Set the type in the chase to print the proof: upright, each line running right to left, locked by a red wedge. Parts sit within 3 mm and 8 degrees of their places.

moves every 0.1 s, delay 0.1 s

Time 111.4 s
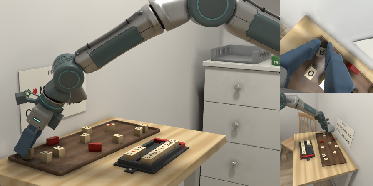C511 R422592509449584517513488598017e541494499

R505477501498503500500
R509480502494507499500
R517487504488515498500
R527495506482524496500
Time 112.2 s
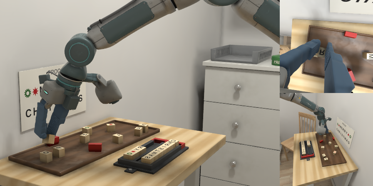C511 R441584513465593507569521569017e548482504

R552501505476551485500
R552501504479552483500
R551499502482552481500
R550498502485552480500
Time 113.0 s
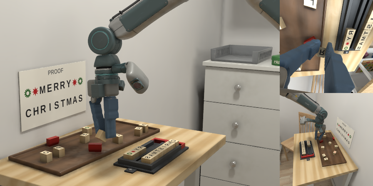C511 R482584515508598479565479427017e557472513

R544496502500550471500
R542497502503548470500
R537499502505542471500
R530501502505534475500
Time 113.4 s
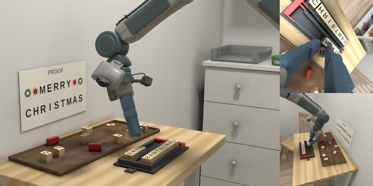C511 R497583516527591468498468405017e558472518

R521502502505524482500
R514502502503515489500
R507501501502507494500
R503500500
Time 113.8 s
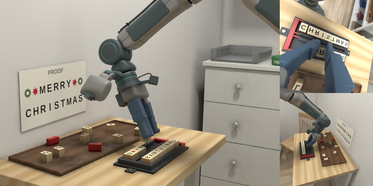C511 R507584517538584461454481414017e557475521

hold
R501499500
R501500500
R501505500
R502510500
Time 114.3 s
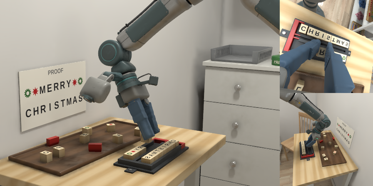C511 R507584517539583461453482414017e557475521

R502511500
R501509500
R501508500
R501506500
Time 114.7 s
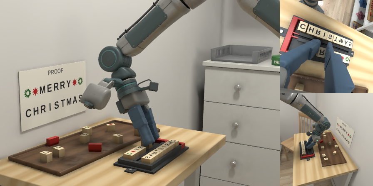C511 R507588517539583461453482414017e555477522

hold
hold
hold
R501499500500500501510
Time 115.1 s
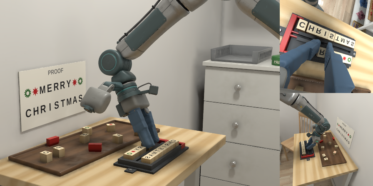C511 R507591517539583461453482414017e554478522

R501499500500500500506
R501499500500500500500
hold
R501498500
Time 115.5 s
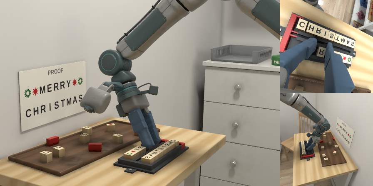C511 R507591517539584461453482414023e554478522

hold
R501493500
R501485500
R501480502501502500500
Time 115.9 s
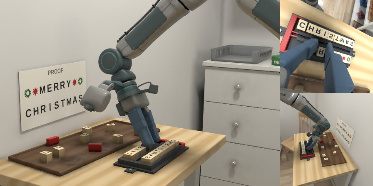C511 R507589517539584461453482414024e555478522

R500483505503504500500
R497490513508511500500
R493497522515520501500
R490501534521531502500
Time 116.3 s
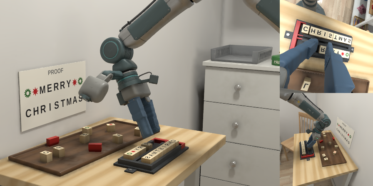C511 R506584519536586463446487417024e558474522

R487501545525541504500
R485501552526548506500
R485500555524551510500
R487501551520548512500
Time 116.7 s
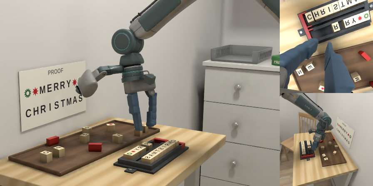C511 R500585539512598482406506467024e564468524

R490502545515543512500
R493503535511533511500
R496504524507522508500
R498503512504512505500
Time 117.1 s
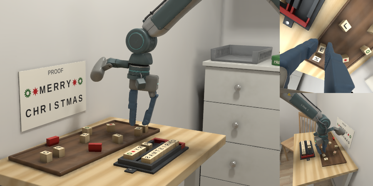C511 R495586557491600500403492523024e570464527

R499502505
R500499501501501501500
hold
hold
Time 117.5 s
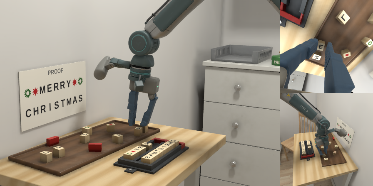C511 R495587559488599503405488530024e571464527

hold
R501500499
hold
R500500499
R500499499
